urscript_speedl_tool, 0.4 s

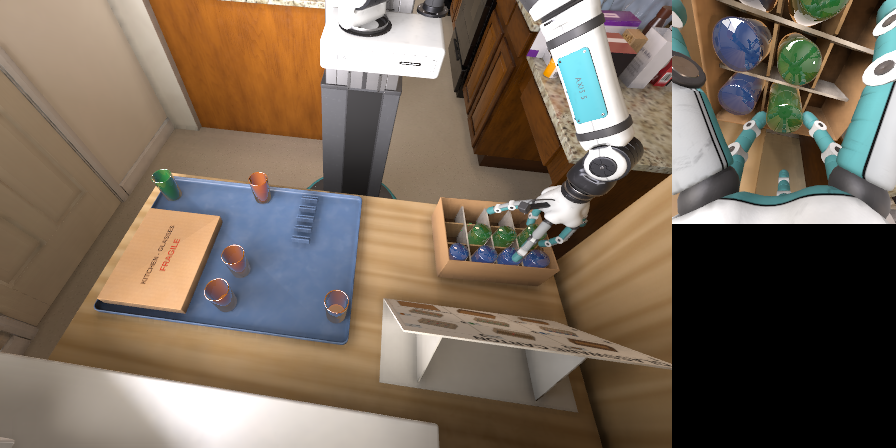R 514 639 416, 0 100 0, 71 0 70, 158, tips 0 -118 127, 111 -36 129, 19 26 153, -69 95 129, -28 -9 153. Base. Camera 1552, 1 83 56, 100 -2 0

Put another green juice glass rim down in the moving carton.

speedl(in_tool([0.001, -0.002, 0.046, 0.00, 0.00, 0.00]), a=5)
rq_move(17)
set_thumb([0.000, 0.000, 0.000])
set_index([0.000, 0.000, 0.000])
set_middle([0.000, 0.000, 0.000])
set_ring([0.000, 0.000, 0.000])
set_little([0.000, 0.000, 0.000])
set_base([0.000, 0.000, 0.000])
